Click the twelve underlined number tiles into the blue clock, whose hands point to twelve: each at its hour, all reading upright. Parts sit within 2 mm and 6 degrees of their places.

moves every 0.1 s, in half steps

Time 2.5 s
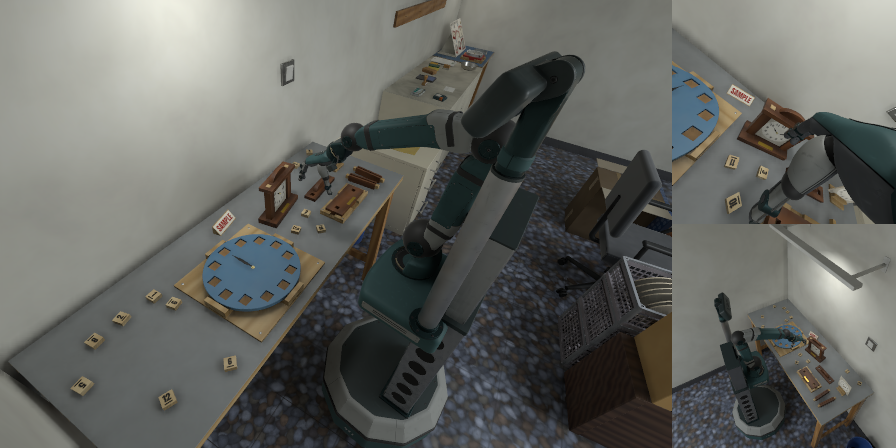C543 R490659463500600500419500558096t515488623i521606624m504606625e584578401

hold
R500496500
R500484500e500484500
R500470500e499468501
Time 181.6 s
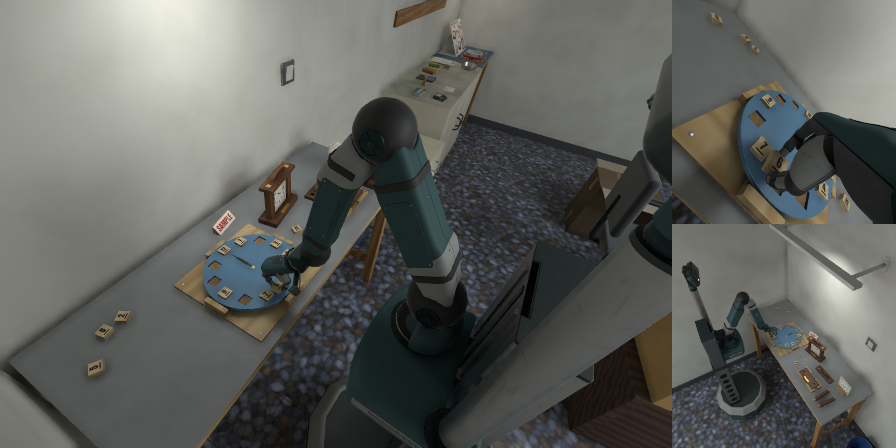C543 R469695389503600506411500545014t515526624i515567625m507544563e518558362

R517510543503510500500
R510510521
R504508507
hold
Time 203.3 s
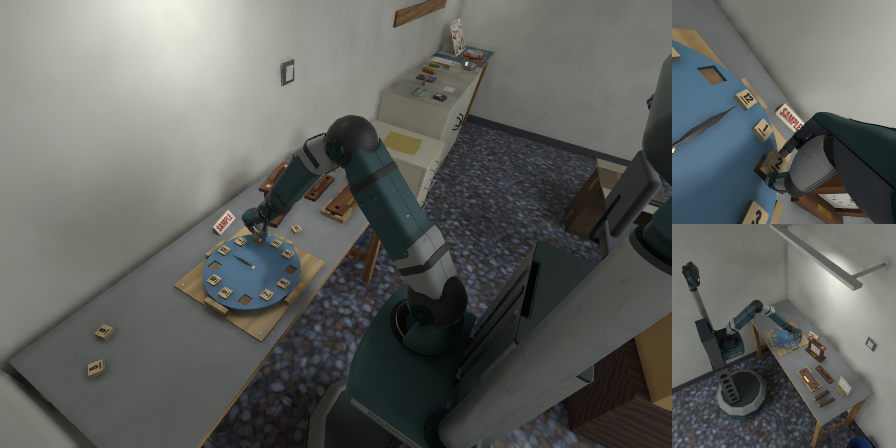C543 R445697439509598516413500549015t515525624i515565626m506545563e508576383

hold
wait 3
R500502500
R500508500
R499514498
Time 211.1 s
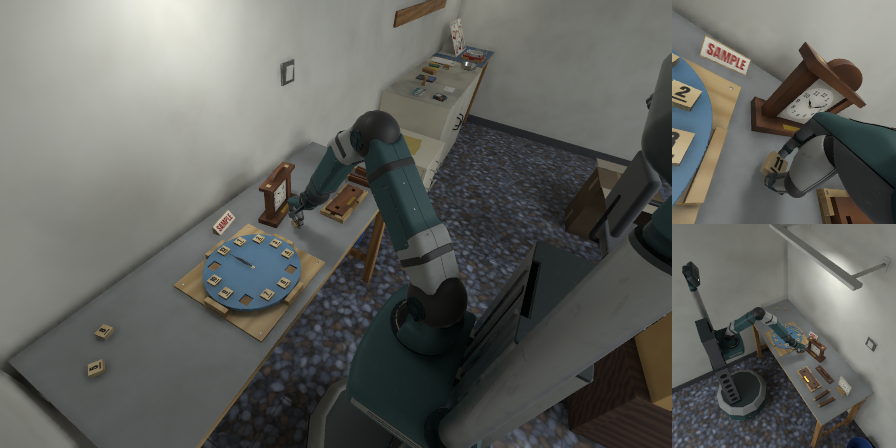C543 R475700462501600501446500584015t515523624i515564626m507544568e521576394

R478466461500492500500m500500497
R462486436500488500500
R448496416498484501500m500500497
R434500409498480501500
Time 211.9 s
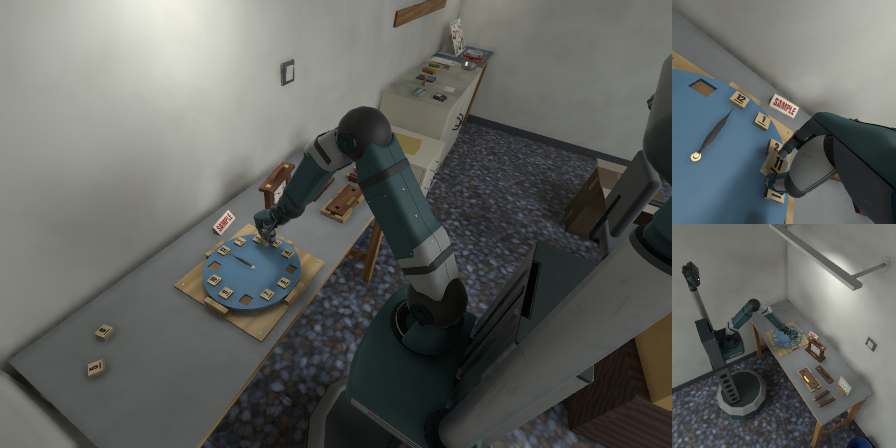C543 R451695431500600501426500567016t515523624i516563626m507545563e512570379

R402500423498478501500
R398500429498478501500
R395500434498480501500
R403500443498482501500
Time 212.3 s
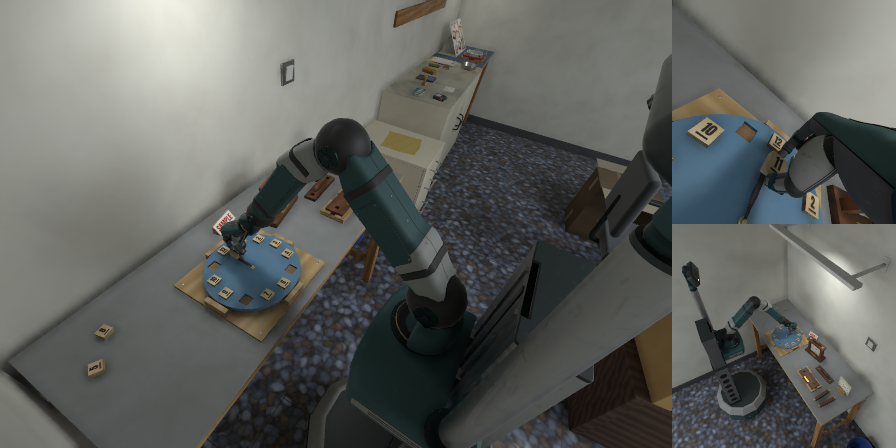C543 R429695416500600500416500554016t515523624i516563626m507545563e502574373

R417502454498486501500
R444506471498492501500
R472510485
R489510493
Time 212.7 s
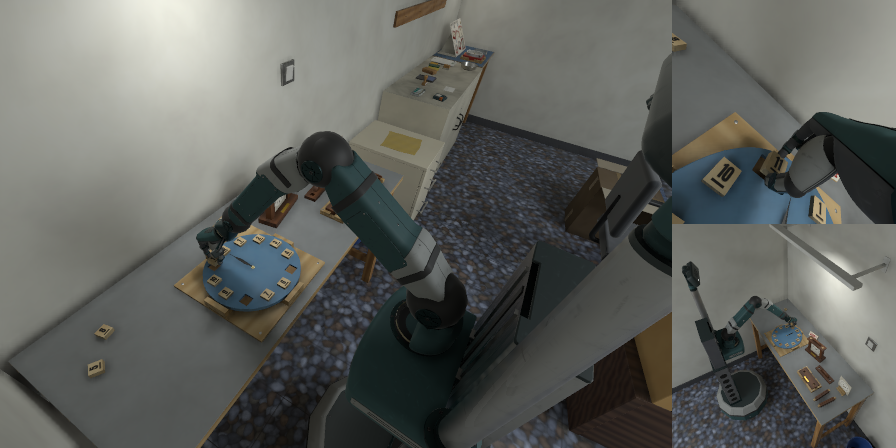C543 R416696409500600499412500548016t515523624i516563626m507545563e496579371

R497506497
hold
hold
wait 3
R498502501
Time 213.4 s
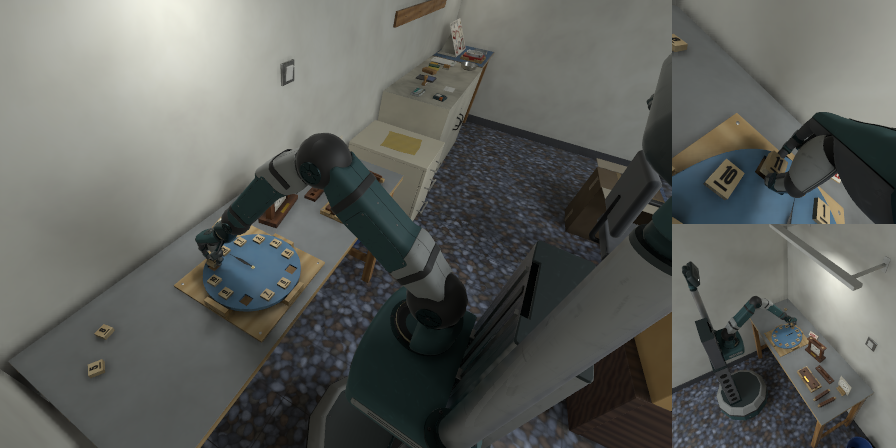C543 R416697409500600499412500548016t515523624i516563626m507545563e496579371

hold
R498508501498502501500t502510498i501491497
R498512501498504501500
R501514502
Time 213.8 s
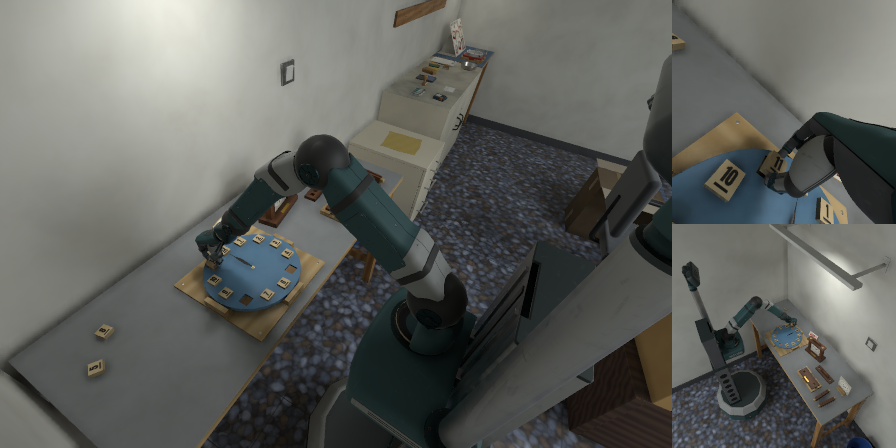C543 R416699409499600499413500549016t516523624i515564626m507545563e495581371

R501514502
R500512500
hold
R500502500
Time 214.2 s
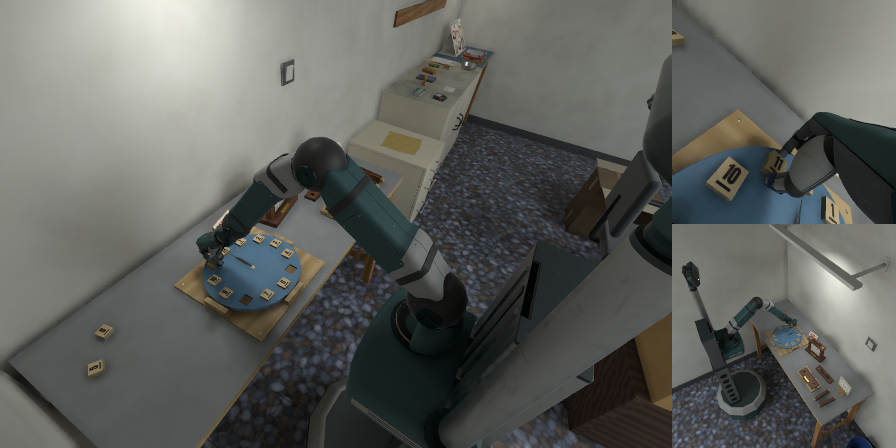C543 R416701409499600498413500549016t516523624i515563625m507545563e494582372

hold
hold
R500500500
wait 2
Rt500505499i500495499
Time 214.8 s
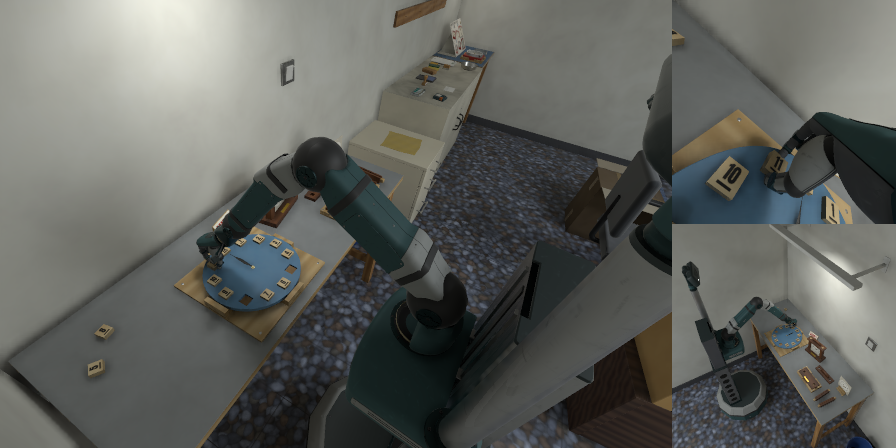C543 R416701409499600499413500549016t516523624i515564625m507545563e494582372

R500498500t500499500i500499500
Rt500498500i500502500
R500498500t500496500i500504500
R500496500t500495500i500509500m500500502
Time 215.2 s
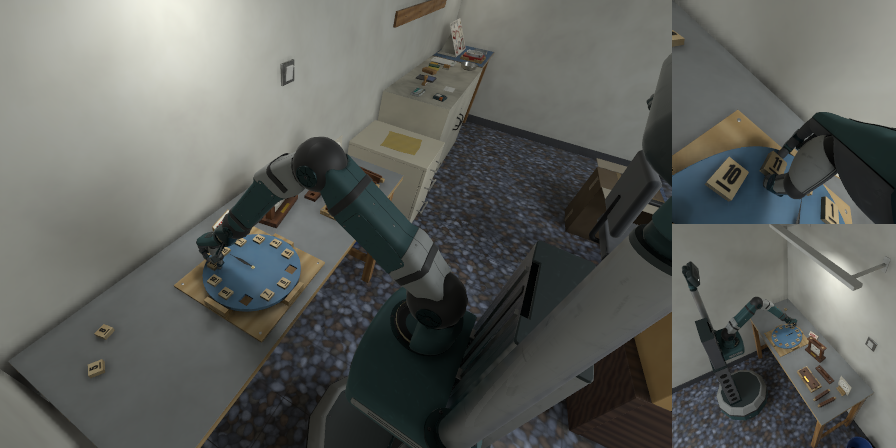C543 R416701409499600499413500549021t516520624i515567626m507545563e494582372

R500490500t500496500i500508500m500499507
R504486499499500498500t499501500m500498507
R507482496498500494500m499499507
R514486491495500491500m499500505
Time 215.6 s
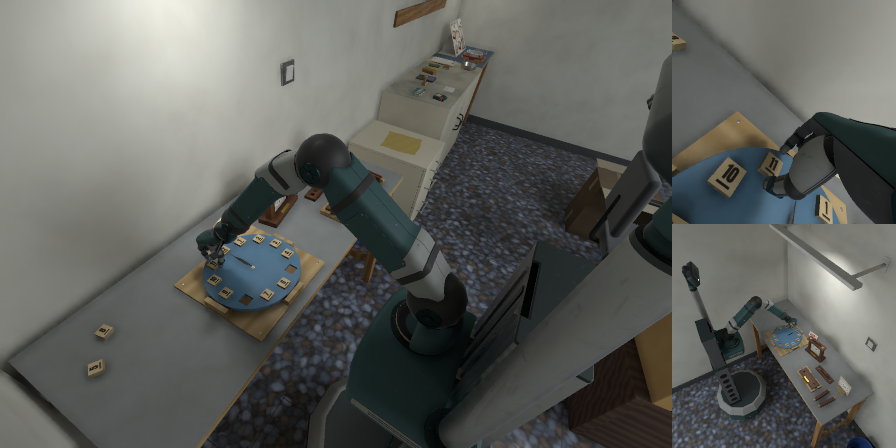C543 R417698409502600497413503549024t515520624i515574626m506543571e495580371

R521492488493500488500t500501500
R523498486493500485500
R519500489494500487500i500499500
R510506494496500493500m500500501
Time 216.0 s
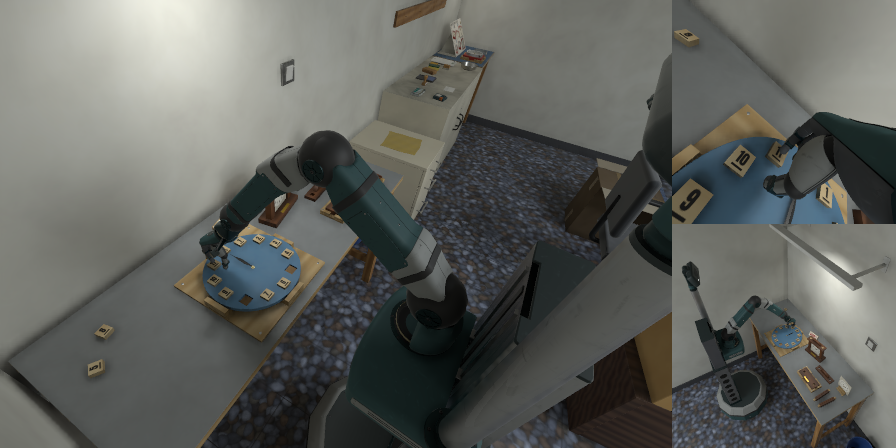C543 R422697406511599492414513549023t515520624i515574626m506543573e497578370

R504512499
R500518500
R502522499
R504524499
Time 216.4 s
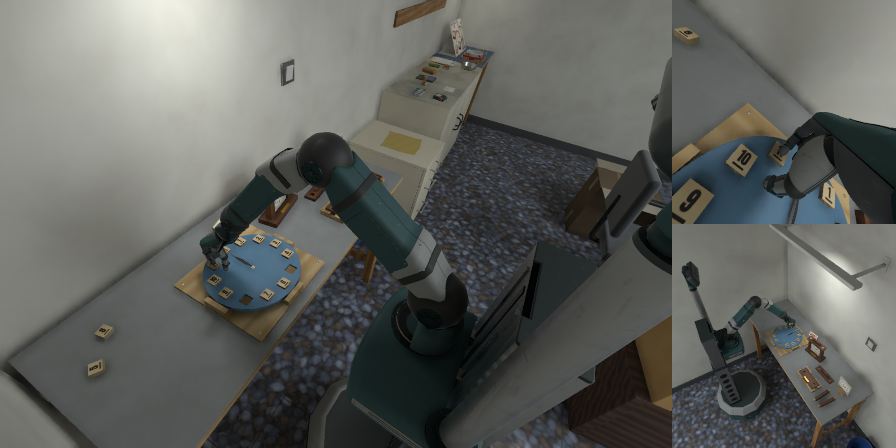C543 R421699406509599493414512549022t515520624i515571625m506543574e496579371

R504524499i499503501
hold
Ri499505501
hold
Ri500507501
R506520498t500495500i500513501
R506514498t500493500i500516501
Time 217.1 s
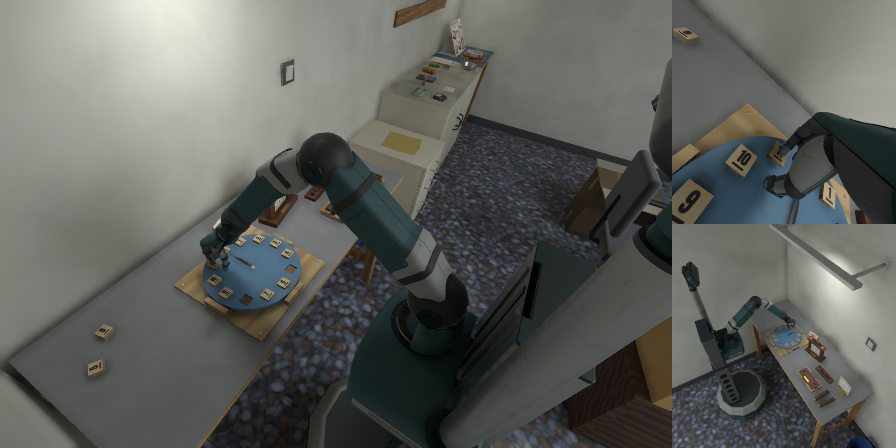C543 R421699406509599493414511549023t515519625i515571624m506543574e496579371

R504504499i500518501
R499496498i500517501
R491488492497498497500i499516500
R472490476500496500500
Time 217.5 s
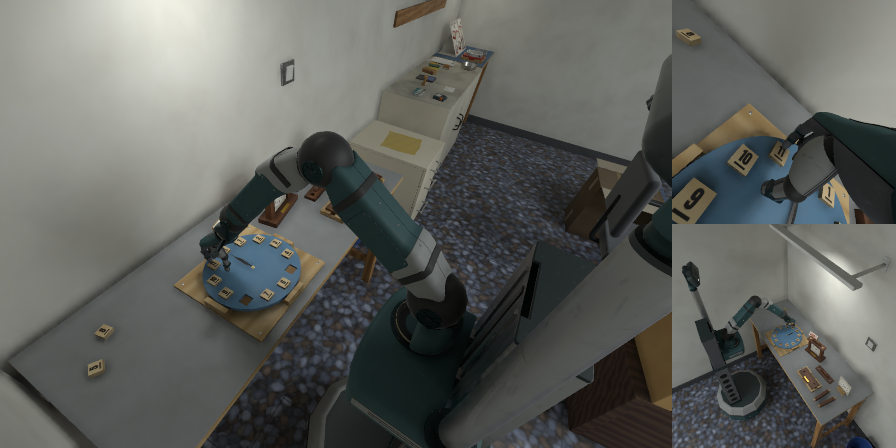C543 R421698405511599492414513548037t515513625i515588626m506543574e496578370

R453494459500492503500i500496500
R430500438499490506500i500491500
R414502426498490507500i500491500
R406500419496490508500i500495500
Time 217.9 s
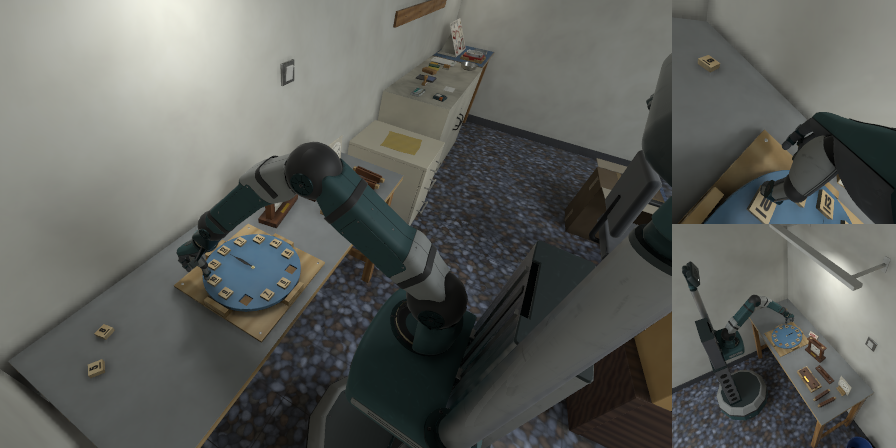C543 R407697393508599492410511542035t515513624i515583625m506543574e491582365

R407500416498490510500
R407500416498490510500
R407500416496492508500
R407500416496492508500
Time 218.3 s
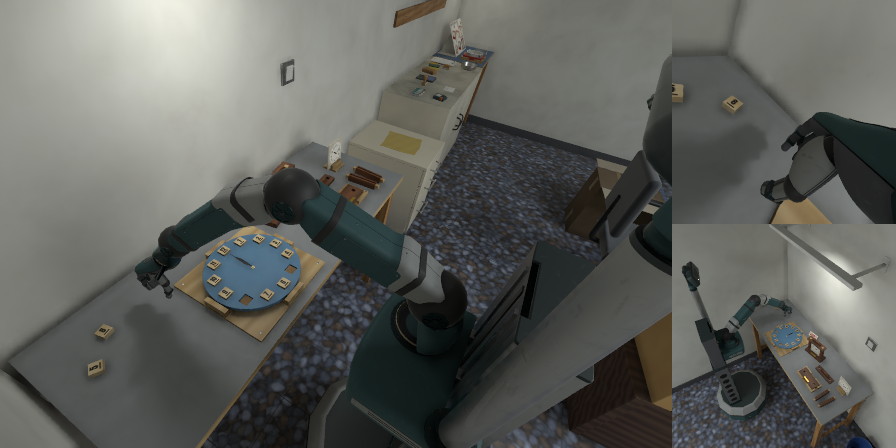C543 R386697375503599490407506535034t515513625i515581625m506543574e482592357

R407502416496492511500
R409502420495494509500
R416506424496494508500
R436522442496496508500
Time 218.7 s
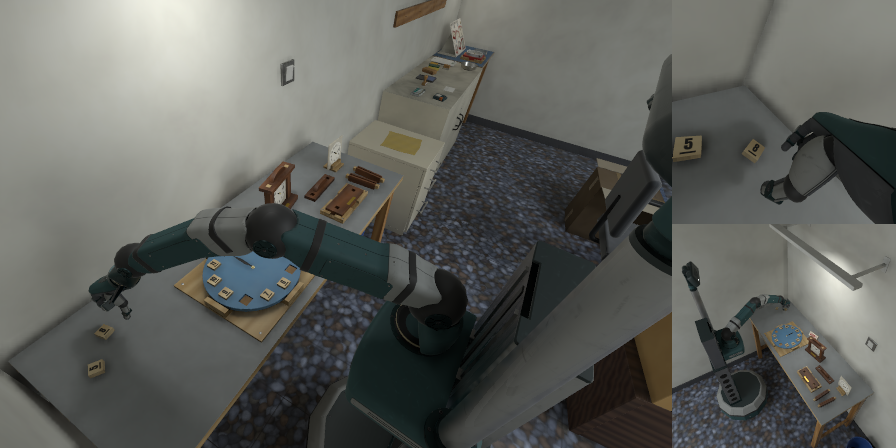C543 R366697358498599487405502530034t515513625i515581625m506543574e474607350

R458536462
R479532481
R493522495500500503500
R499510498
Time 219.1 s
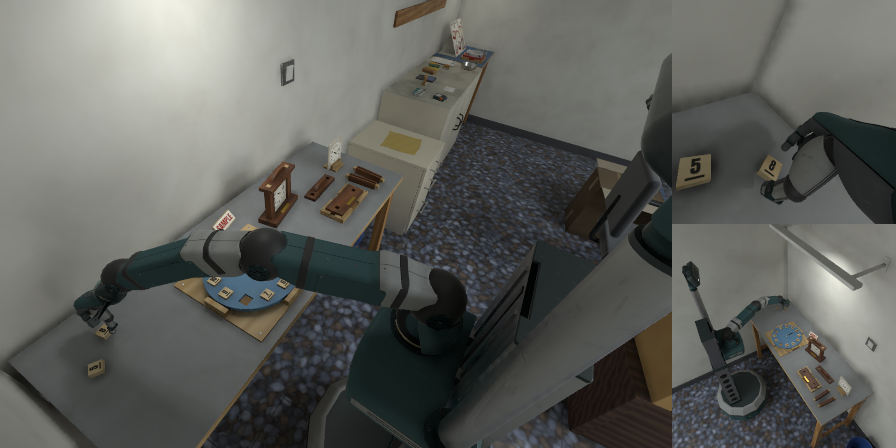C543 R360704353496599486404500529034t515513625i515581625m506543574e472618348

R500504500
hold
hold
hold
R498502501t500504500i500495500
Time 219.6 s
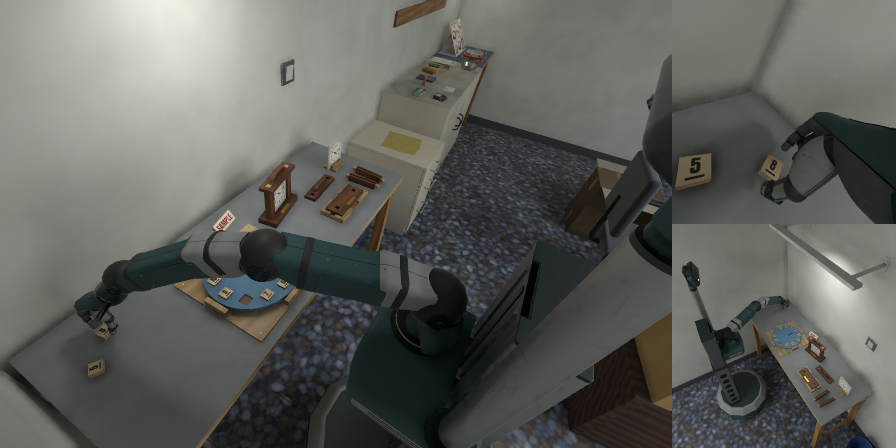C543 R360704353496599486404500529034t515513625i515581625m506543574e471618348

R498506501
R498518501i500495500
R496524501t500504500i500495500
R496522501t500504500i500495500
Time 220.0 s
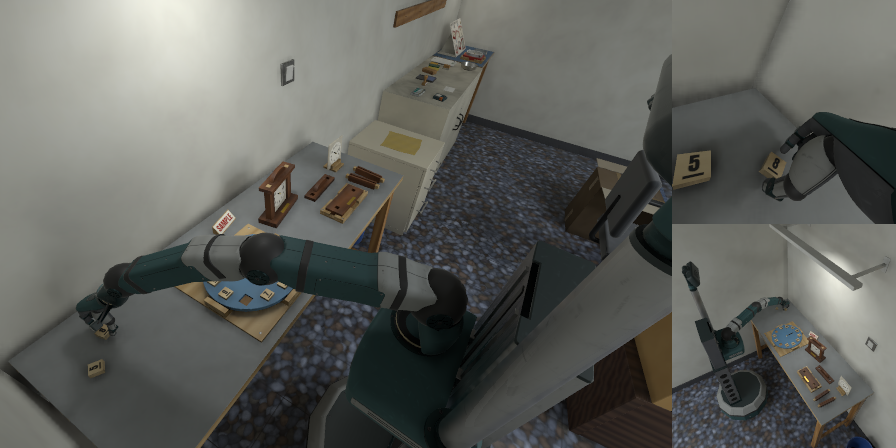C543 R359708354496599486404500529027t515517625i515575625m506543574e471622348

R500516500t500504500i500495500
Rt500504500i500495500
Rt500505500i500495500
Rt500505500i500495500
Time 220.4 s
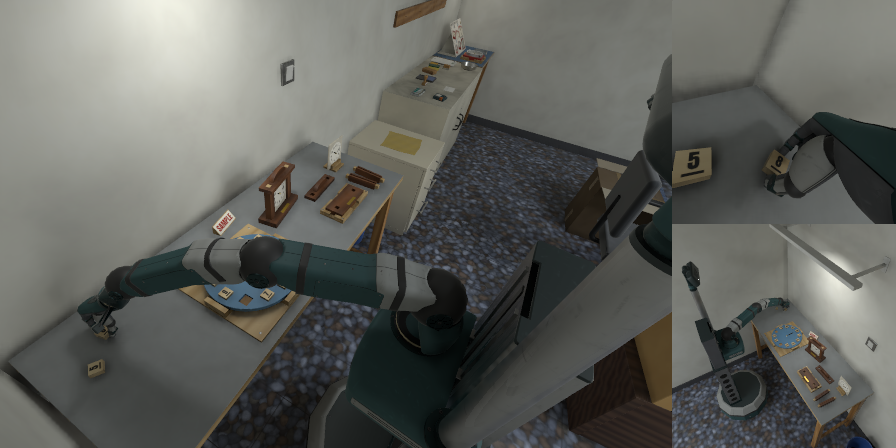C543 R359710354496599486404500529019t515522625i515569625m506543574e471623348

Rt500505500i500495500
Rt500505500i500495500
Rt500503499i500497499
Rt501507498i501493498m500500498
Rt500509497i501491497m500500497
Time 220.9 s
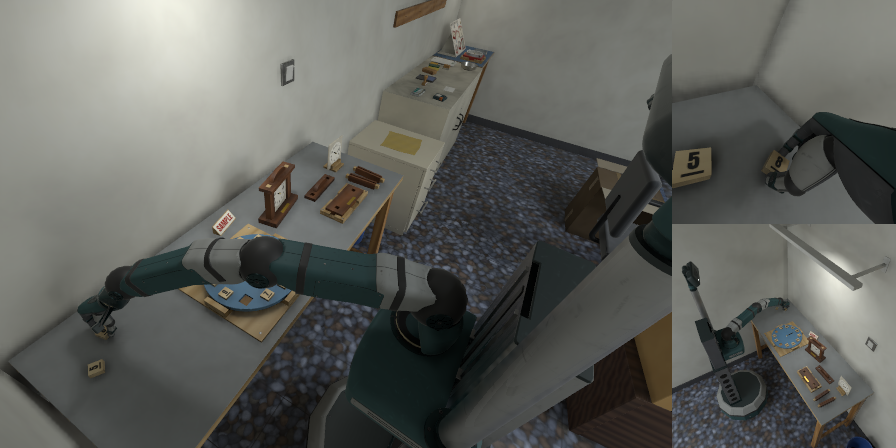C543 R359710354496599486404500529015t515525624i515566626m506543574e471623348

Rm500500497
R500486500t500510498i501490498m500500497
R500470500t501510498i501491498m500500497
R503444500m500500497
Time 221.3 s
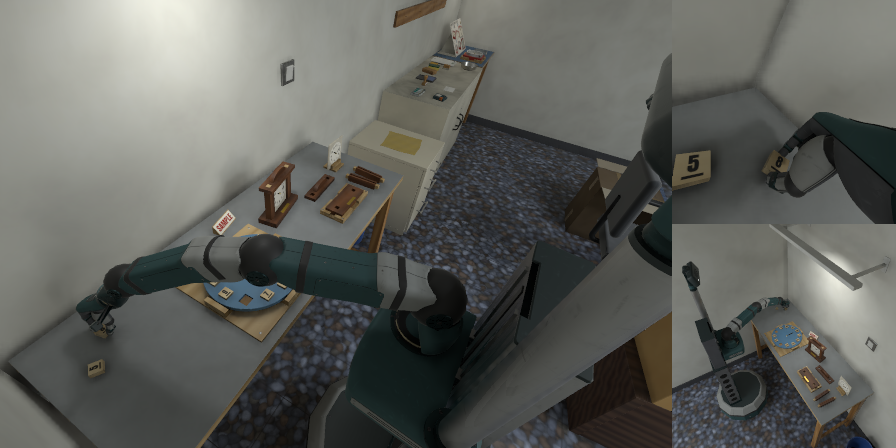C543 R359707353495599486404500529014t515526624i515566625m506543570e471621348

R508430504
R529444510502500499500m500500497
R557472518
R587488526502502499500m500500497
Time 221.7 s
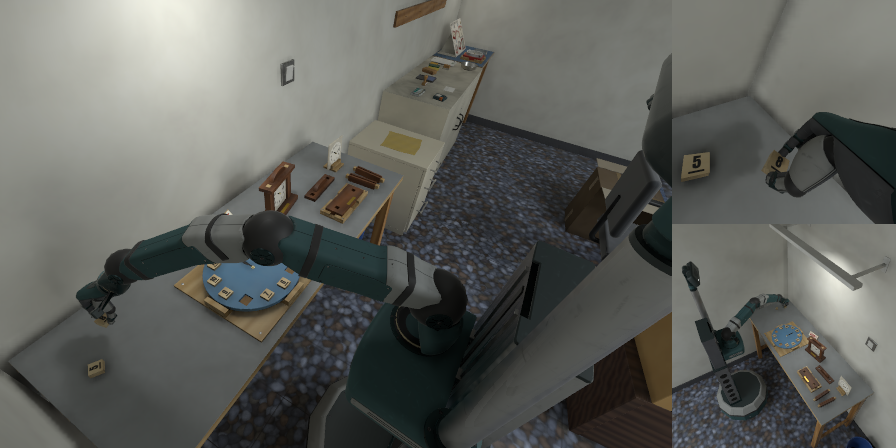C543 R366696356495599487404500529014t515526624i515566625m506543566e475604348

R609496534502504499500
R620498538503504497500m500501498
R623500538503506497500
R623502538502506496500
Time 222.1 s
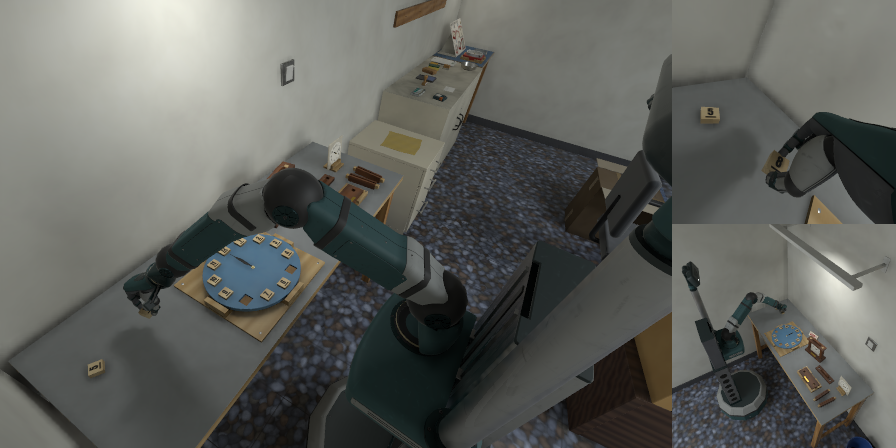C543 R391695363495599489406499533014t515526624i515566625m506544564e486584351

R623502538502508496500m500501499
R621500539503508497500
R621500539503508497500
R623502541502510496500
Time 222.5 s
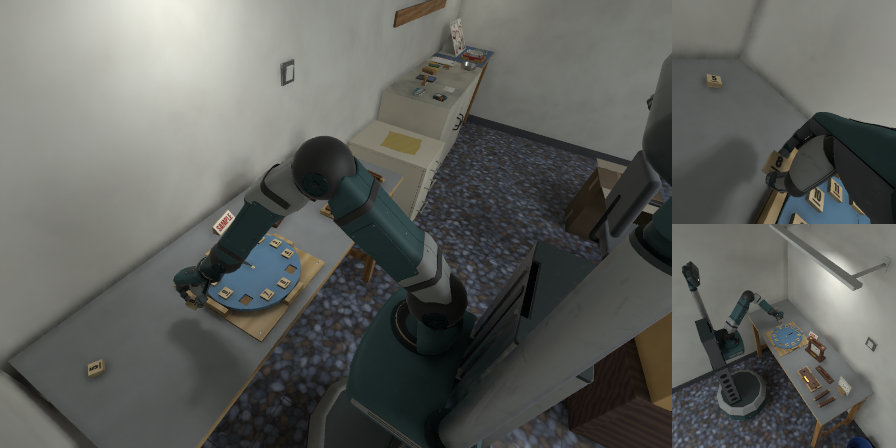C543 R418695371495599491408499539015t515526624i515566625m506545563e497571355

R620502540502512496500
R610502535503512497500
R595502533503510497500
R565506524500508497500
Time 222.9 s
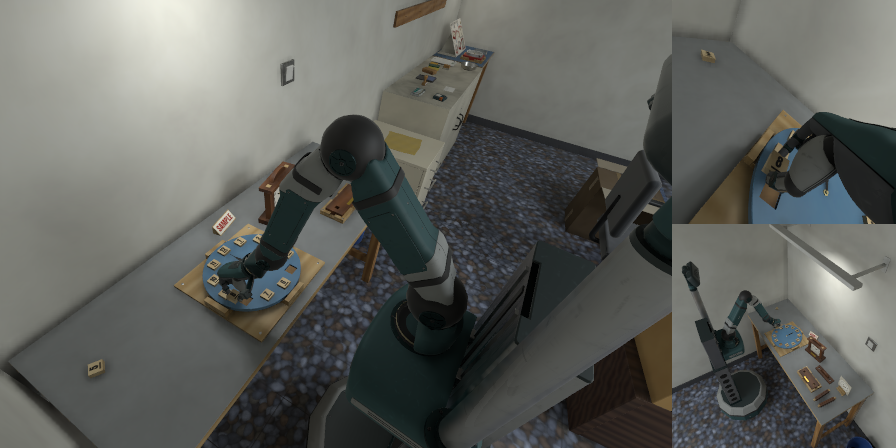C543 R442695378495600493411499546015t515526624i515566625m506545563e507564358

R534512516
R512512508502502499500
R504508505
hold
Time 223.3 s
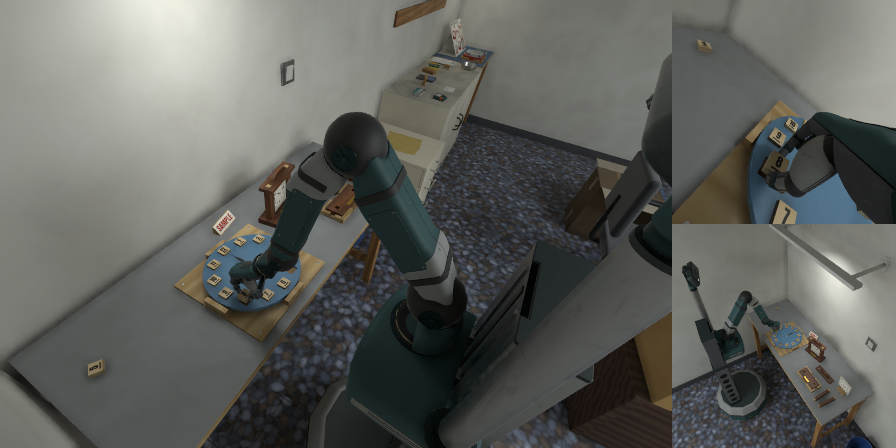C543 R447697379496600493412500548015t515526624i515566625m506545563e507564359

hold
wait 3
R500502500
R500504500499502498500
R499508498
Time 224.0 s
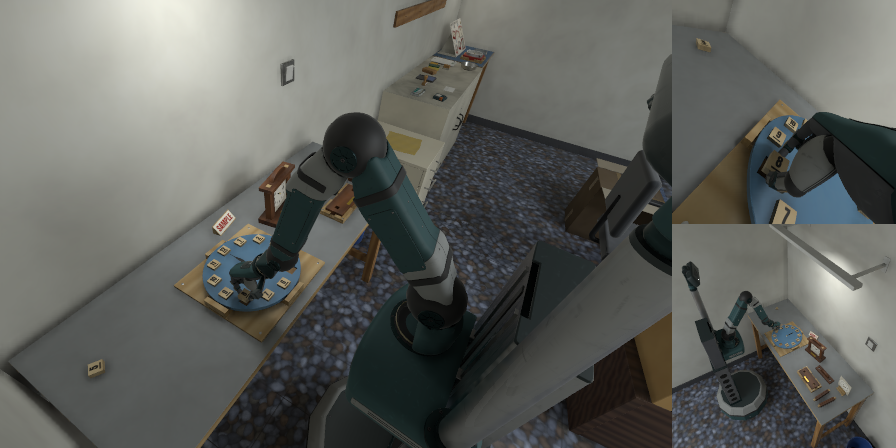C543 R447698380496600493413500549015t515526624i515566625m506545563e507564359

R499512498
R500514500
R500514500
R500512500
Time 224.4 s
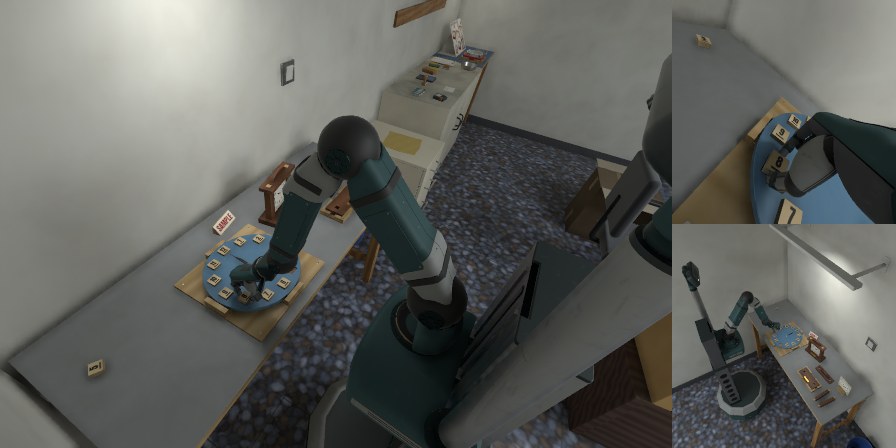C543 R447701380496600493413501549015t515526624i515566625m506545563e505566360

R500506500
hold
hold
hold
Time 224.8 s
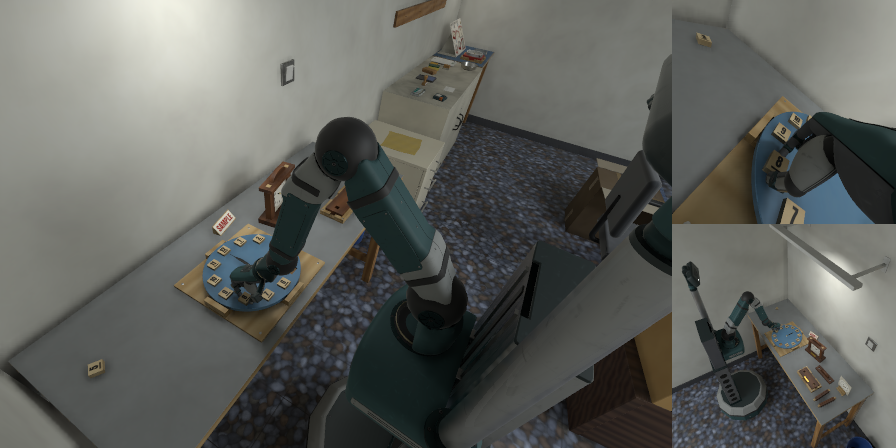C543 R447702380496600493413500549015t515526624i515566625m506545563e504567361

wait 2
Rt501505499i501495499
R500498500t500499500i500499500
Rt500498500i500502500
R500498500t500496500i500504500
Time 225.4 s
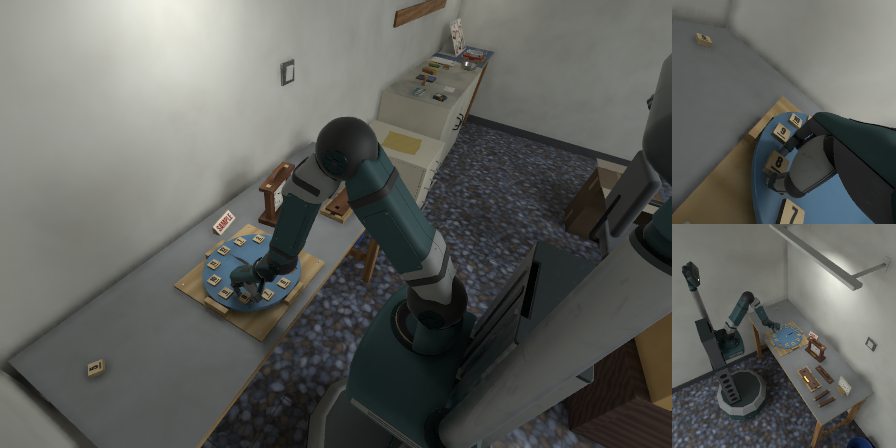C543 R447701380496600493413500549018t515524624i515568626m506545563e504567361

R500494500t500495500i500507500m500500502
R500490500m500499507
R504484499499500498500t500499500i500503500m500498508
R507482496497500497500m500499507
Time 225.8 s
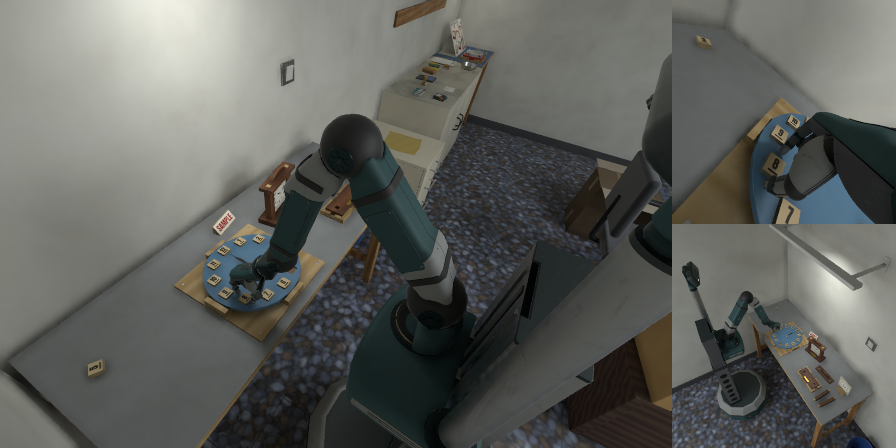C543 R447699379497600492413501549024t515520624i515574626m506543570e506565360

R515486493495500491500m500500505
R521492490493500485500m500500502
R521496490493500485500m500500502
R518500490495500488500
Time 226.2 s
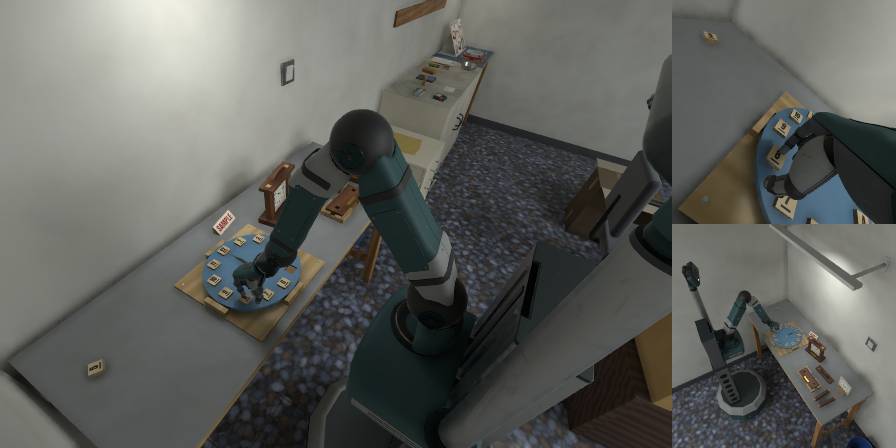C543 R452697377506599488413512549023t515521624i515574626m506543574e509562358

R510506494496498493500
R503514497
R500518500
R503522500
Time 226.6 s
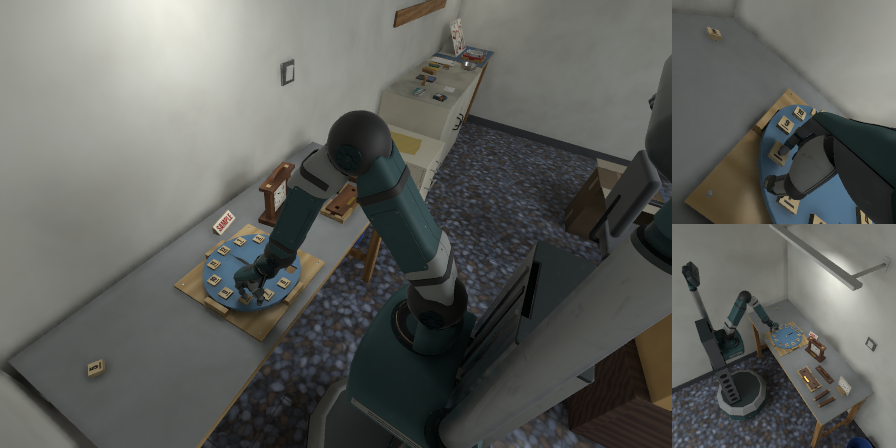C543 R452699377508599488413513548022t515521624i515571625m506543574e508563359

R503522500499500498500
R504522499
Ri499504501
Ri499506501
hold
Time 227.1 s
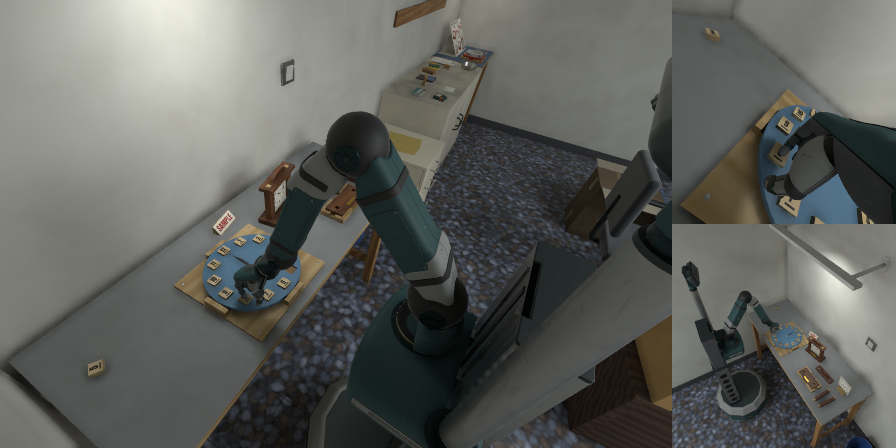C543 R452699377506599488413511549021t515521624i515570624m506543574e508564359

Ri499507501
Rt500494500i499514501
R506512498t500493500i499517501
R506502498i499518502
R499494498499498496500i499518501
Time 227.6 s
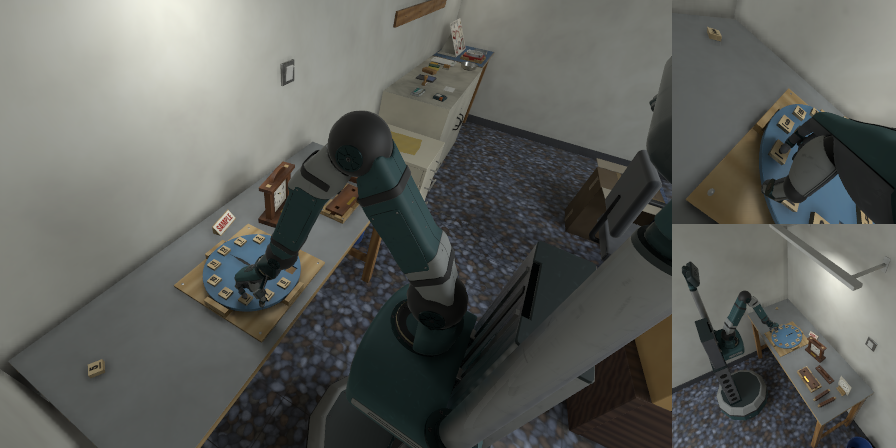C543 R453698376508599488413513548032t515514624i515579625m506543574e509563358

R488488495500494497500i500517501
R465490480504484499500i500506500
R439494465508474501500i500493500
R414500450511464501500i500490500
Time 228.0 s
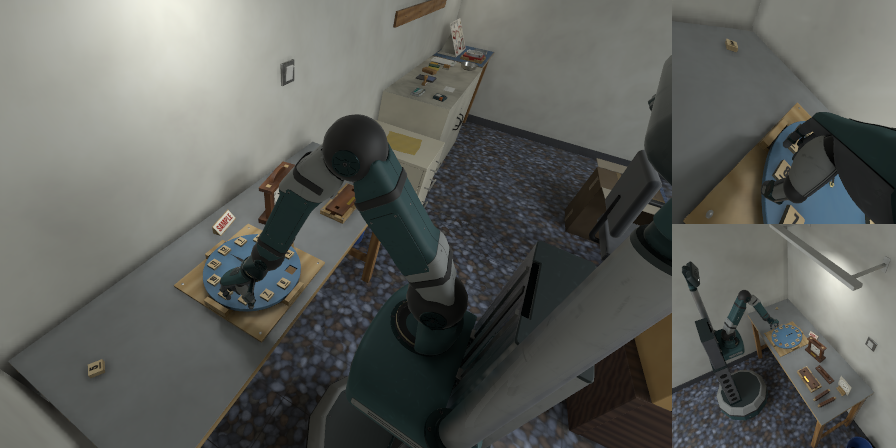C543 R443697372509599493407511535036t515513624i515586626m506543574e507564356

R397500440514456504500i500492500
R392500434515456506500
R391500429516456507500
R390500431516458507500
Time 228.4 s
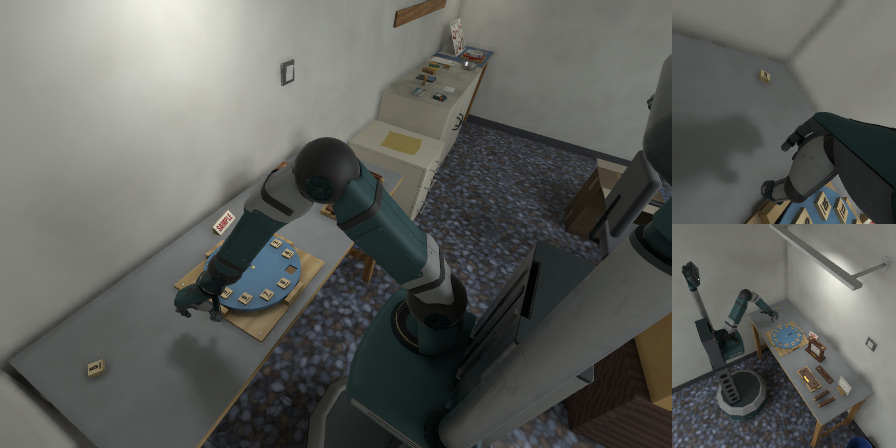C543 R419697359506599509400506503034t515513624i515581626m506543574e497570350

R390500431518460509500
R391500429516462510500
R393500431516462510500
R391500432518464509500
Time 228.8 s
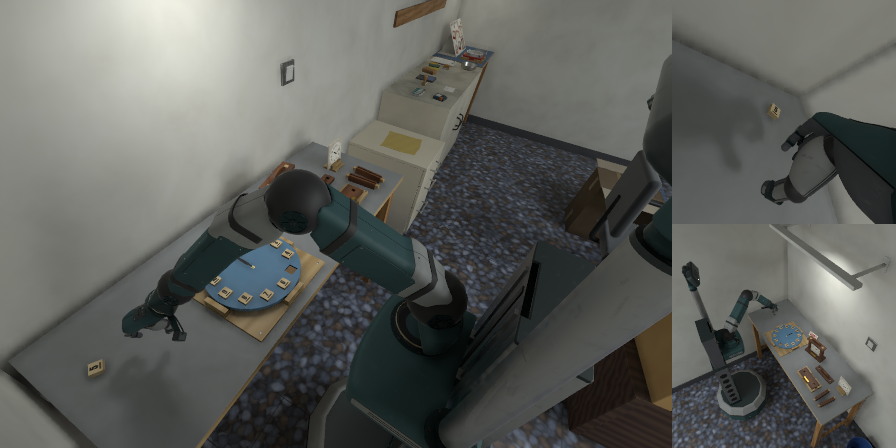C543 R395697345497597522403502475034t515513624i515581626m506543574e487581343

R391502432516466510500
R395502434517468511500
R405506439516470513500
R427522454513478510500
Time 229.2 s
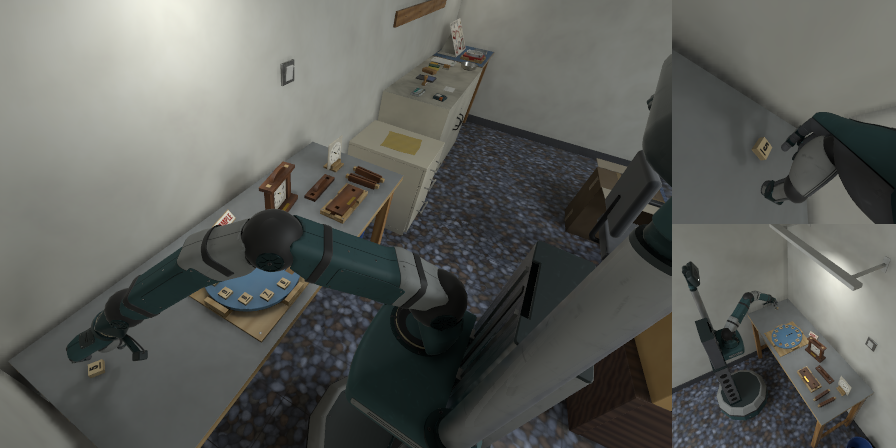C543 R372698333484594532412501453034t515513624i515581626m506543574e478596336

R452536467508486506500
R476532484504494505500
R492522494
R499510498
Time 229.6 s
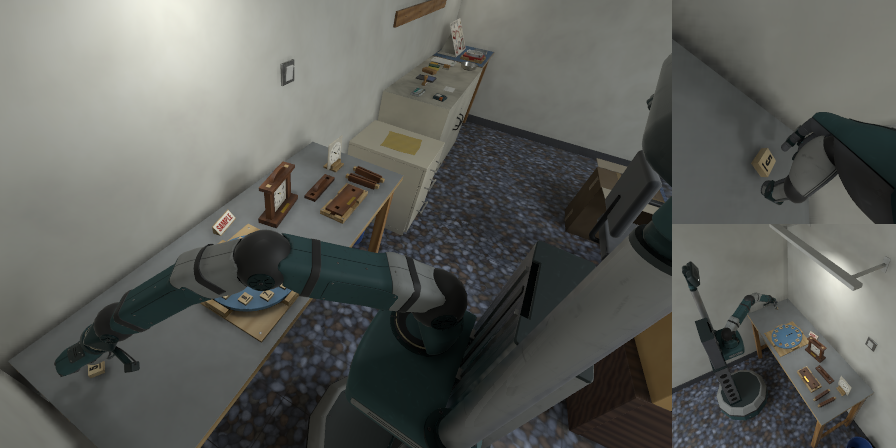C543 R367704330481592533414501449034t515513624i515581626m506543574e474605334

hold
hold
R500500500
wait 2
R499502498t500503500i500495499
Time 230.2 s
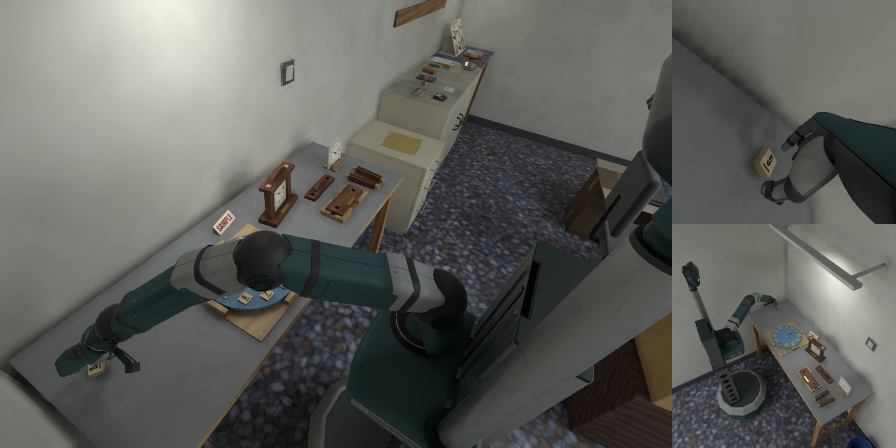C543 R367705330481592533414500449034t515513624i515581626m506543574e474606334

R496506498500500500500
R496516498t500504500i500495500
R497524497t500504500i500496500
R499522498t500504500i500496500
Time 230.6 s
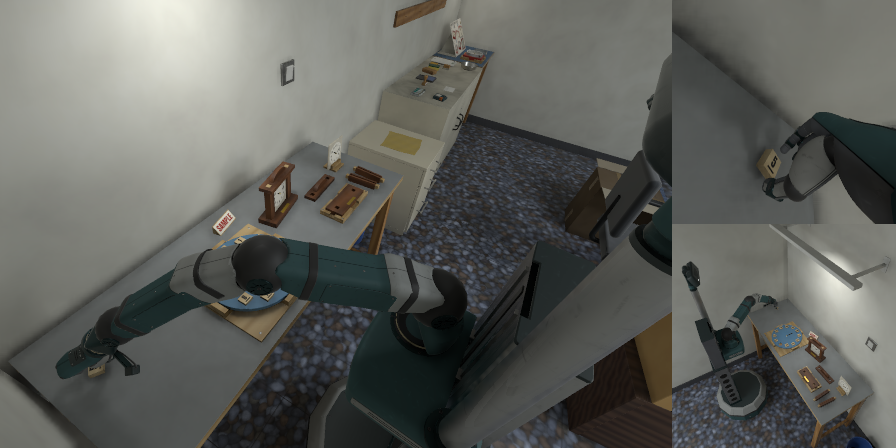C543 R367708329481592533414500449027t515517624i515575625m506543574e473609334

R500516500t500504500i500495500
Rt500504500i500496500
Rt500504500i500496500
Rt500504500i500496500
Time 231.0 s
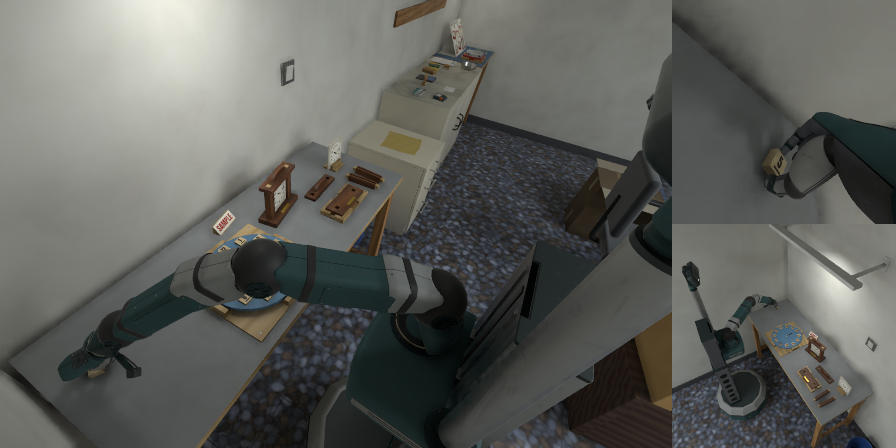C543 R367710329481592533414500449020t515522624i515570625m506543574e473610334

R500500500t500504500i500496500
Rt500504500i500496500
Rt500504500i500495500
Rt500502500i500498500
Rt501505499i501494499m500500498
Rt501509498i502491498m500500497
